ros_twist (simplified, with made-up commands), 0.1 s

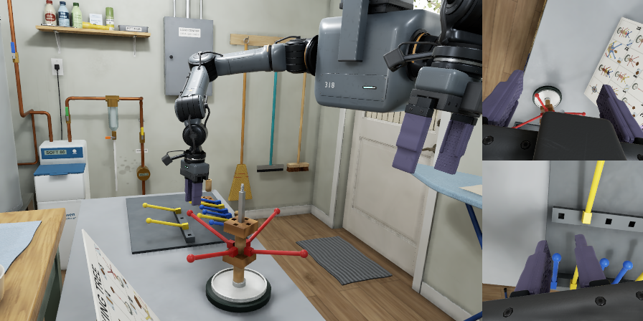R 437 -298 147, 4 1 -100, -8 -100 -1, 31. L 522 413 434, 12 -10 -99, 98 -15 14, 94. Base. Camera 1037 610 550, -64 -73 -24, -76 65 4

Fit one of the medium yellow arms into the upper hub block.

right_twist: {linear: {x: -0.049, y: -0.114, z: -0.124}, angular: {x: 0.10, y: 0.37, z: -0.89}}
right_gripper: {position: 0.031}
left_twist: {linear: {x: 0.000, y: 0.000, z: 0.000}, angular: {x: 0.00, y: 0.00, z: 0.00}}
left_gripper: {position: 0.094}
cmd_vel: {linear: {x: 0.000, y: 0.000}, angular: {z: 0.00}}
